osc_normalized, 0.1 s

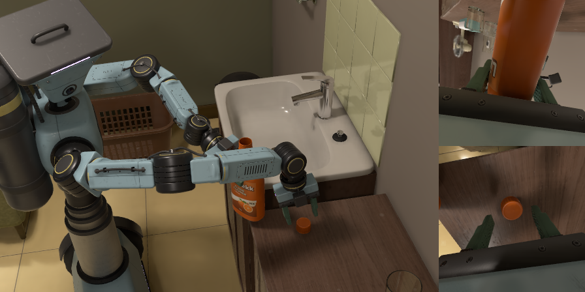R 582 -467 52, 16 -7 -98, 98 -12 17, 66. L 463 -375 169, 43 -87 -26, 90 44 0, 63. Camera 105 -1406 1141, 21 76 -62, 95 -31 -6

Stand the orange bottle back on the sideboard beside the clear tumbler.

[-0.027, 0.006, 0.141, -0.045, 0.003, 0.052, -0.19, 0.000, 0.000, 0.000, 0.000, 0.000, 0.000, -0.04]
